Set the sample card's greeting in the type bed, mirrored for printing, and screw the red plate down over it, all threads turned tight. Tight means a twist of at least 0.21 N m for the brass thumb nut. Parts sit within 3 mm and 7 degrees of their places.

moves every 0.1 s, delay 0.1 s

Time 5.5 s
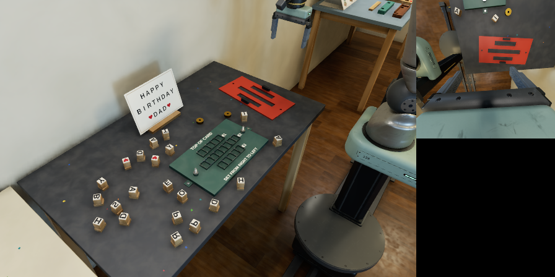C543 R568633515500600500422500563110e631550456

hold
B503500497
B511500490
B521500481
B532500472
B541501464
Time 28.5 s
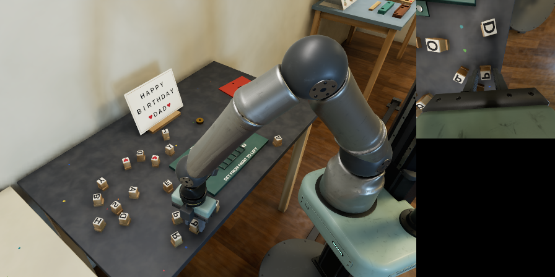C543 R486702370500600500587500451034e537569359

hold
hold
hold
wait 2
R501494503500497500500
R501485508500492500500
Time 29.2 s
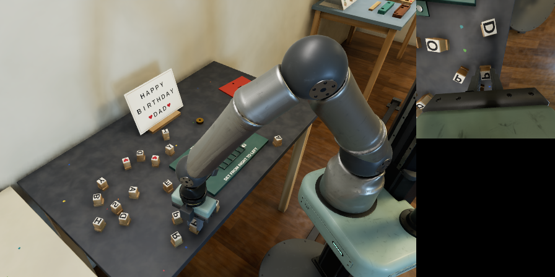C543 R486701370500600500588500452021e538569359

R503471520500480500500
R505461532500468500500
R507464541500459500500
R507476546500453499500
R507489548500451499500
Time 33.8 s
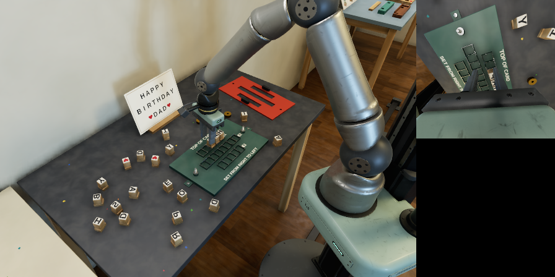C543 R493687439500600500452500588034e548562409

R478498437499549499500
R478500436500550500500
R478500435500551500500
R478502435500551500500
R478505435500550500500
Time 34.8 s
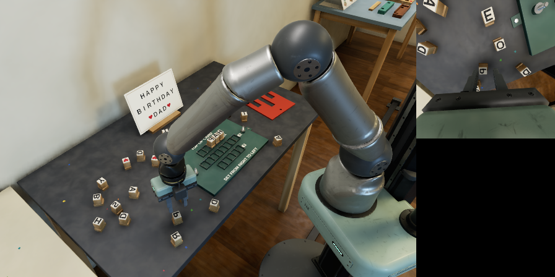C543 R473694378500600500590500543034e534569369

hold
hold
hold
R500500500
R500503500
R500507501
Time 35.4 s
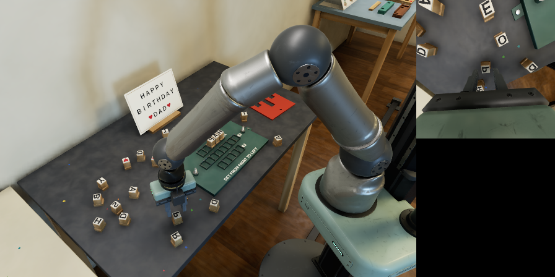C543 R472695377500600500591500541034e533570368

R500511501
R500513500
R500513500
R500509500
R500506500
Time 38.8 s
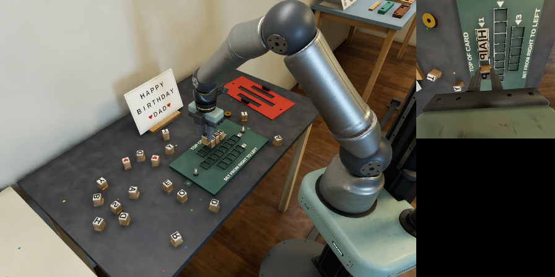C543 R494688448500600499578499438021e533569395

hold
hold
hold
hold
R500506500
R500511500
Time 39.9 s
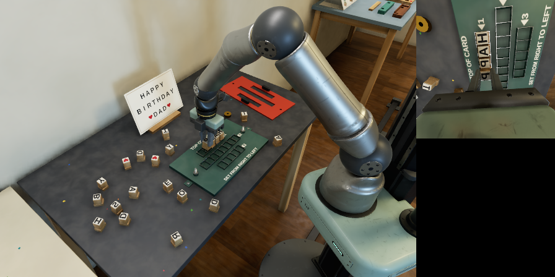C543 R494697449501600500577499437021e529573397

R500506500
R500504500
R500503500
hold
hold
R501501500500500500513
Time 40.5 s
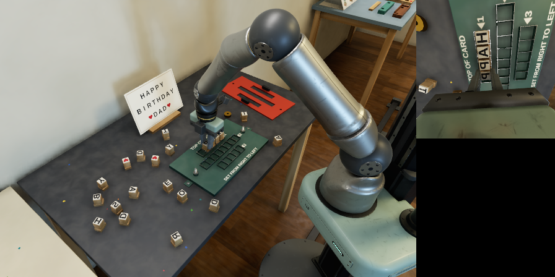C543 R494699449500600500578500437021e528573398

hold
hold
R500500500
R499497500
R499491500
R494481497
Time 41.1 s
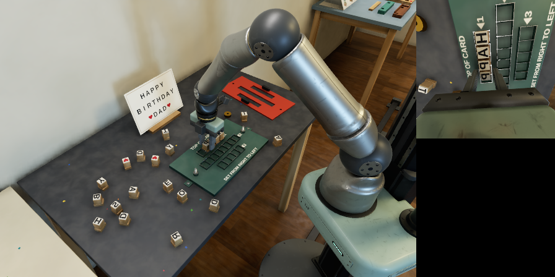C543 R494698449500600500578500437034e529573397

R483470492499500500500
R469471485499500501500
R454483479499500501500
R444493474498499501500
R440499472498499501500
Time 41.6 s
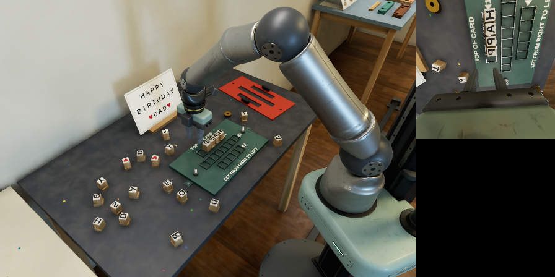C543 R478686441499600498578499437034e527573390

R439500471498500502500
R439501471
R439500472499500502500
R438500471498499502500
R439502471498499502500
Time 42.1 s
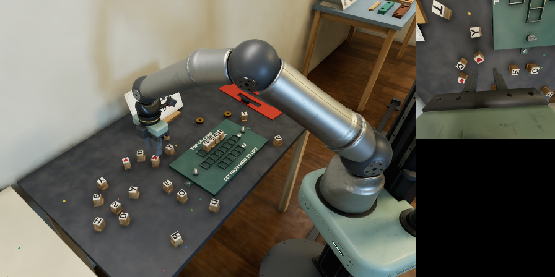C543 R444686425497600495578499438034e513589385

R439506472498500502500
R443512474498500502500
R449519478
R463519483499500502500
R479515491
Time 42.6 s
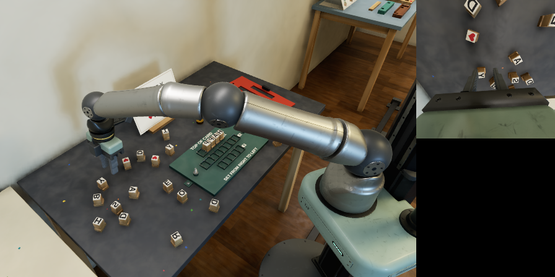C543 R414692410496600492579499438034e501617388

R490507497
hold
hold
hold
hold
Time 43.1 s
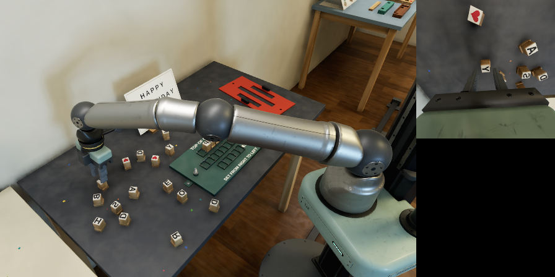C543 R410695408494599492578499438034e499621390

R500505500500499500500
R501510500
R501513500
R500512500
R500510500
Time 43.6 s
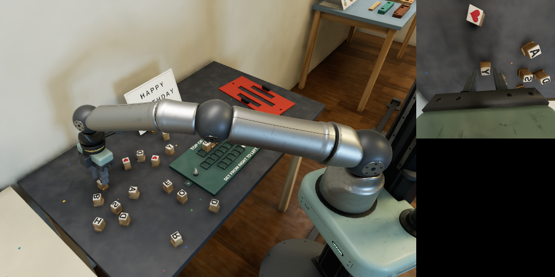C543 R410699408494599492579499439034e499623389

R500508500
R500505500
hold
hold
R500500500500500501466
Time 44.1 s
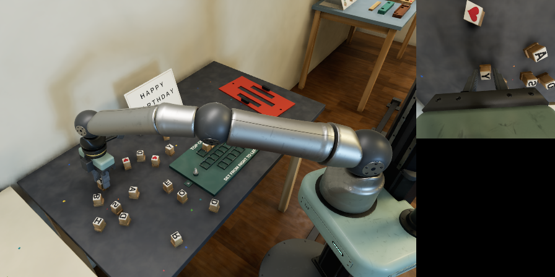C543 R410702409494599492579499439034e499624389

hold
hold
R500501500
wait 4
R500502500
hold
hold
R502496501500497500500
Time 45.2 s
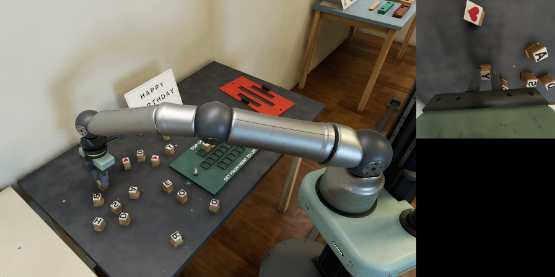C543 R410702408493599492579500439021e499623389

R506488502501493500500
R516473506502483500500
R526462511503472501500
R534463515504462501500
R539473517505456500500
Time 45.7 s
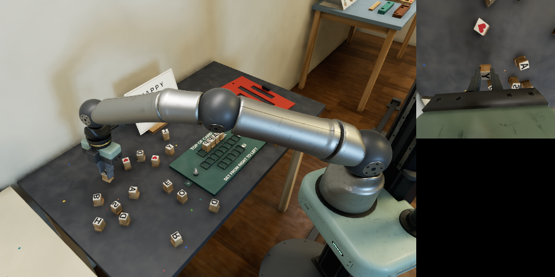C543 R419690412494600493595503468021e505603387

R541486518504454499500
R542495519504453499500
R542500519504453499500
R542500518503453498500
R542500518503453498500
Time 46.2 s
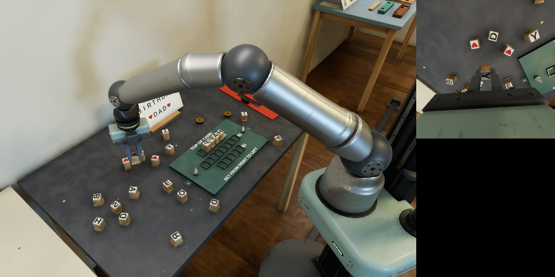C543 R442685422499600498584502554021e518584392

R542499518502453498500
R542499518502453497500
R542500519502453497500
R541500518501453496500
R541500518501453496500
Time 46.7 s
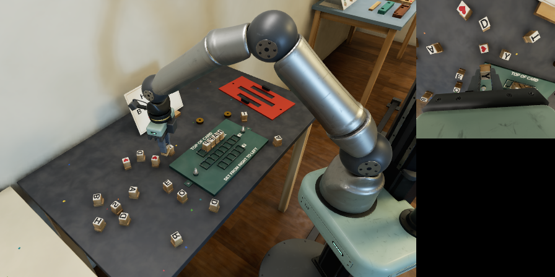C543 R465684433503600503510497599021e531571401

R541502518501453495500
R541504518500455495500
R536508516499460495500
R530510513500467496500
R519508508500478498500
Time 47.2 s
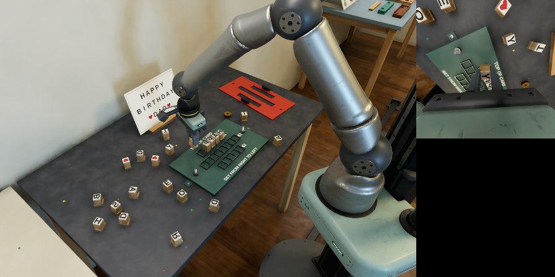C543 R486687442507600507433499575021e542566409

R509504504500489499500
R503502502500496499500
hold
R500500500
hold
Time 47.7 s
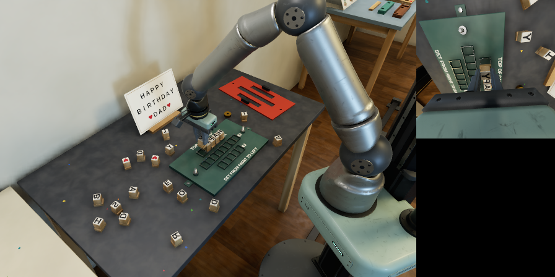C543 R490689444507599508422501563021e542566410

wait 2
R499505500
R499511499
R499515499
R500515500
R500513500
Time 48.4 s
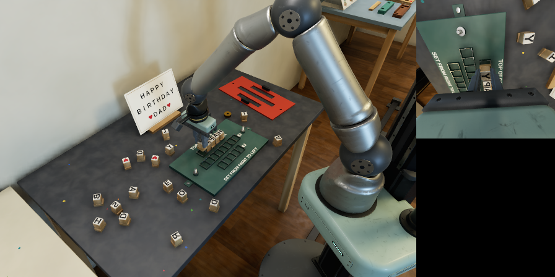C543 R490694444508599508423501563021e539568411

R500511500
R500508500
R500506500
R500504500
R500503500
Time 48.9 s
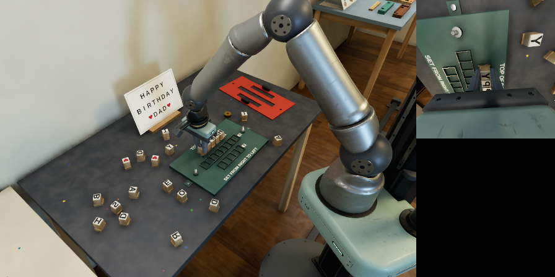C543 R490699444507599508423501563021e537570412

hold
hold
R500500500
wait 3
R500500500500500500513
hold
hold
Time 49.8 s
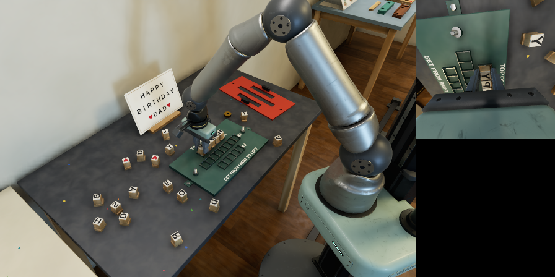C543 R490699444507599508423501563034e537570412

hold
R500498500
R499493499
R495485497500499500500
R486473491499496500500
R474470484499492500500
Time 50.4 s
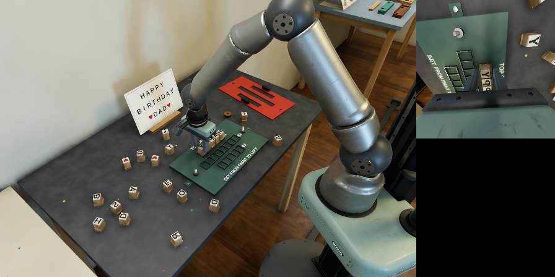C543 R488694443507599508422501562034e539568410

R460481475498488500500
R449492468497485500500
R444498465497483500500
R443500463498482501500
R442501463498482501500
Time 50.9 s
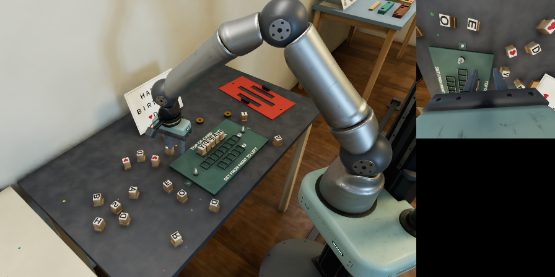C543 R463686427506600505408503539034e529575407

R442501464497483501500
R443501464497483501500
R443502464498483502500
R442504464498483502500
R445510466498484502500
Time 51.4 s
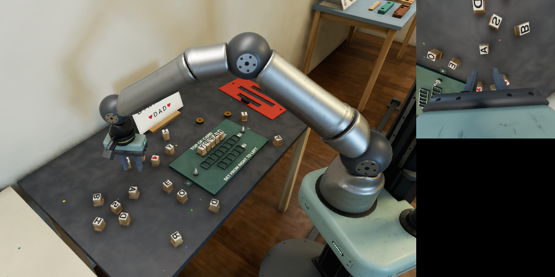C543 R431687406503600502400503507034e511596401

R451517469498485502500
R461520476499488502500
R476516486499493501500
R489508493499497501500
R496502498
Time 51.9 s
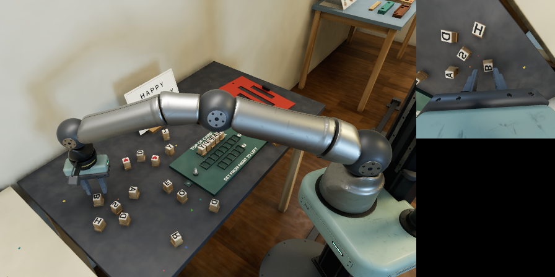C543 R411695393501600500401501485034e500621394

hold
hold
R500500501
hold
hold
R500504500
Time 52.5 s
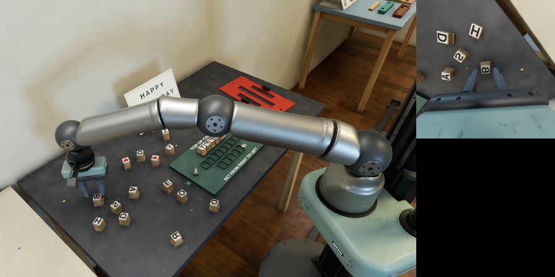C543 R411695393500600499401500485034e500621394

R500508500
R500512500
R500513500
R500511500
R500508500
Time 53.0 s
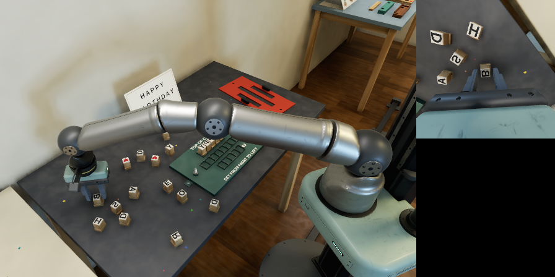C543 R411701393501600499401500485034e499624394

R500505500
R500503500
hold
R500500500501500500466
R500500500
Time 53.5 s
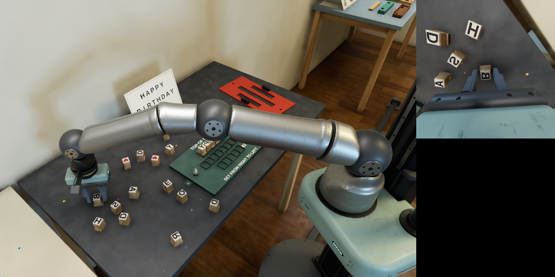C543 R411702393501600500401501485034e499624394

hold
hold
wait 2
R504494502500501500500
R510486506500502500500
R523471515499505500500
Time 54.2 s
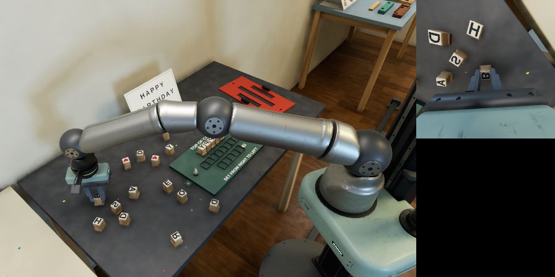C543 R413700394500600500401500486021e500619395

R536461523499508500500
R548463530500510500500
R555476534500511499500
R557489536500512499500
R557496536500513499500
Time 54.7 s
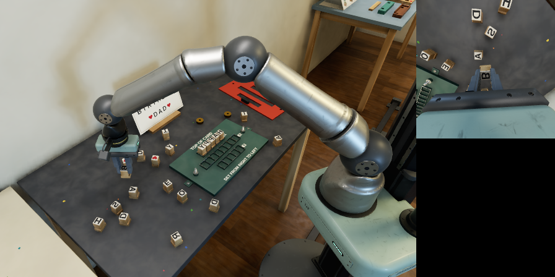C543 R438684411500600500400500506021e519585406

R557500536500513499500
R557500536500512499500
R558500536500512499500
R558500536500513499500
R557500536500513499500
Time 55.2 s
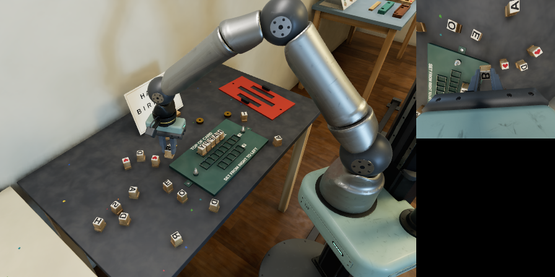C543 R470684431500600500405500530021e538569412

R556500536500512499500
R556500535500512499500
R557500536500512500500
R557501536500512500500
R555504535500512499500
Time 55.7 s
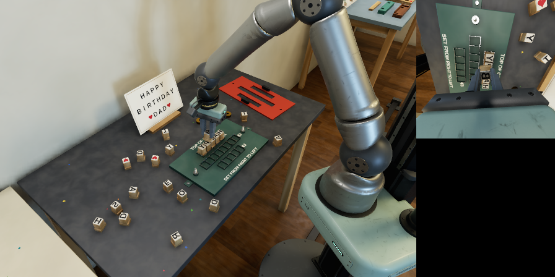C543 R502685451500600500414500551021e555561416

R549508531500511499500
R542510526500509500500
R528508517500506500500
R514505509500503499500
hold
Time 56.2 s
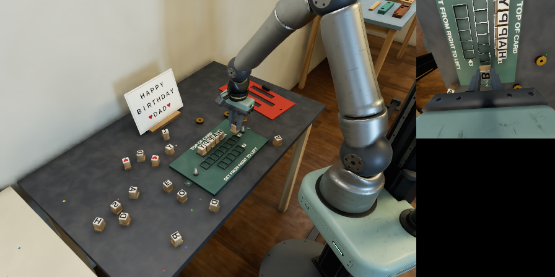C543 R520689463501600499422501563021e561561421

R501501501
hold
hold
R499505500
R499510500
R499514500501500500500
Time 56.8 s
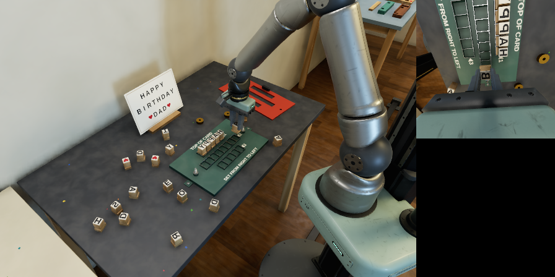C543 R521690463501600499423501563021e560562423

R500515500
R499513500
R500510500
R500508500
R500506500
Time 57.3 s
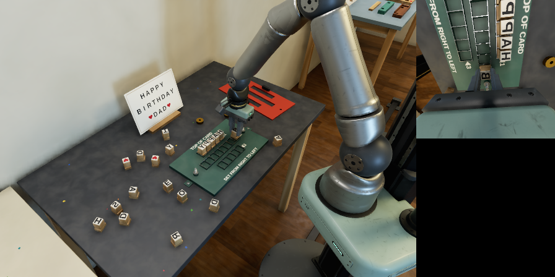C543 R521697463501600500423501563021e556565426

R500504500
R500503500
hold
hold
R500501500500500500513
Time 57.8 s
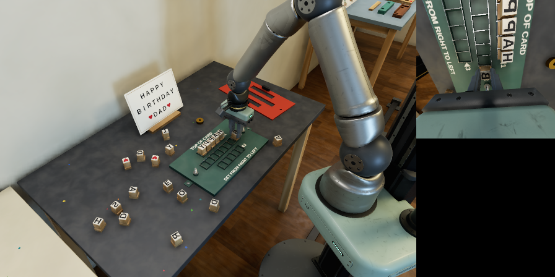C543 R521699463501600500423501563021e556565426

hold
hold
hold
R500498500
R500493500
R501486503500502500500
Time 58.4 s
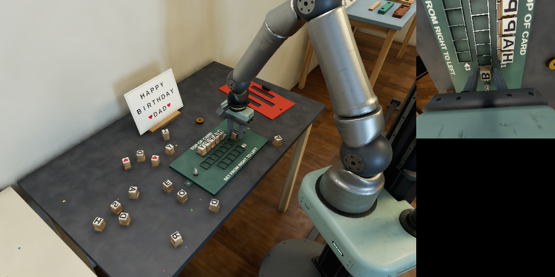C543 R521698463501600500423501563034e556565426

R504476513500509500500
R508469525500517500500
R515480540500527500500
R519497553500536501500
R519512554500536501500
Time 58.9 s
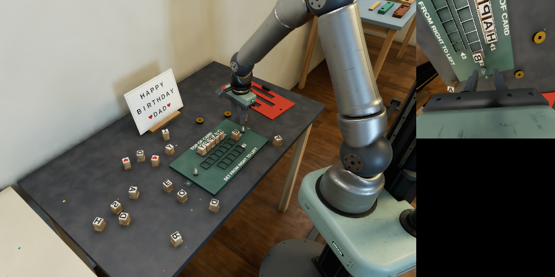C543 R525688477501600500447500585034e560564428

R517519546500531500500
R511517531500521500500
R506511516500511500500
R502505505501504500500
hold
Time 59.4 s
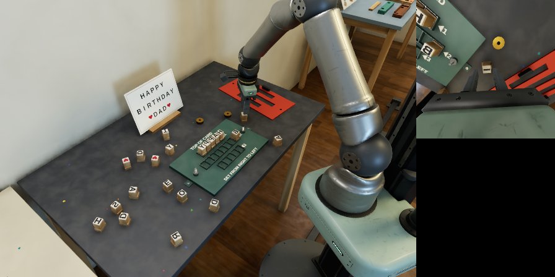C543 R532695495500600499487501599034e557572437

R500500500
R500499500500500500500
hold
R500501500
R500505500
R499509500
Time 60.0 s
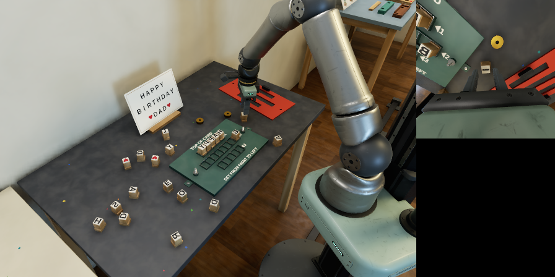C543 R532696495500600500487500599034e557572438

R499512500
R500513500
R500511500
R500507500
R500504500
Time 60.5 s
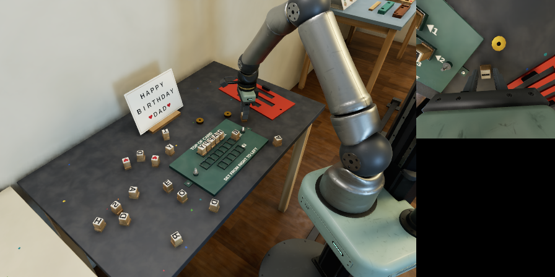C543 R531702495500600500487500599034e555575440

R500502500
R500501500
R500500500500500500466
R500500500
hold
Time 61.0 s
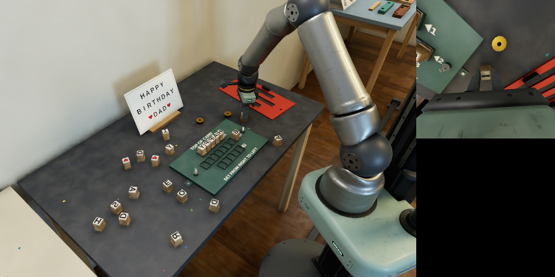C543 R531702495500600500487500599021e555575441

hold
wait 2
R499494496500498500500
R496485490500494500500
R490471475500486500500
R484461461500477500500
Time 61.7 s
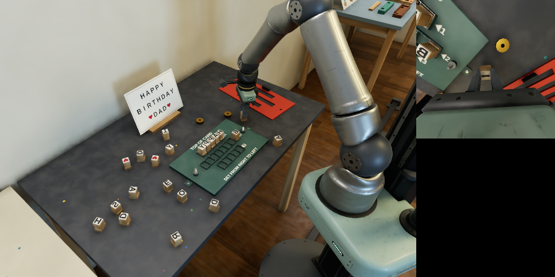C543 R529695490500600500476500597021e557570435

R479466449500470500500
R477480444499467499500
R479496448499469499500
R482507455499474500500
R488509471500483500500
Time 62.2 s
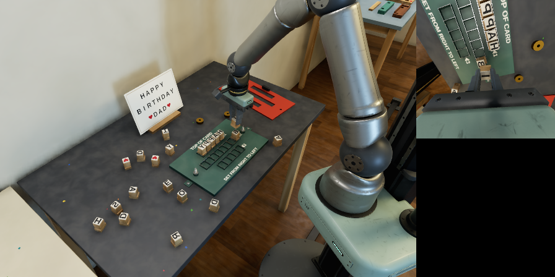C543 R518687462501600500428501569021e560560420

R494506486500491500500
R498502494
hold
hold
R500500501
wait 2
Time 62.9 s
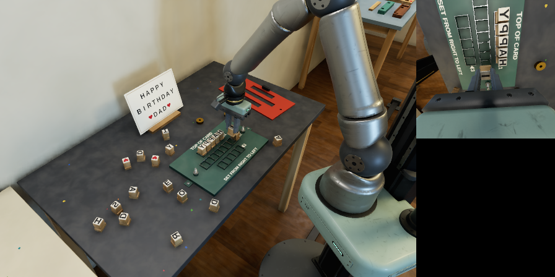C543 R517688458501600500423501563021e559560419

R500506500
R499511500
R499514500
R500514500
R500513500
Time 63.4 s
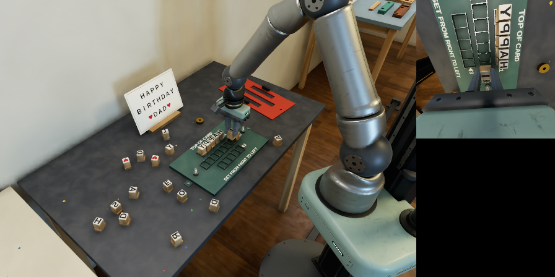C543 R517694458501600500423501563021e556563422

R500511500
R500508500
R500506500
R500504500
R500503500
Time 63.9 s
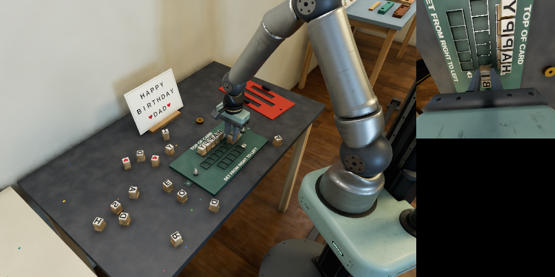C543 R516698458501600500423501563021e554565424

hold
hold
R500501500500500500513
hold
hold
hold
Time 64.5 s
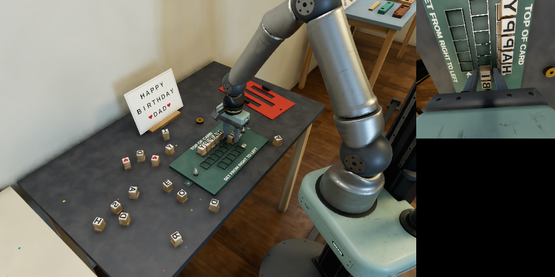C543 R516699458501600500423501563034e554565424

R500499500
R500495499
R499489497500499500500
R495483488500495500500
R489479477500491500500
R483485462500485500500
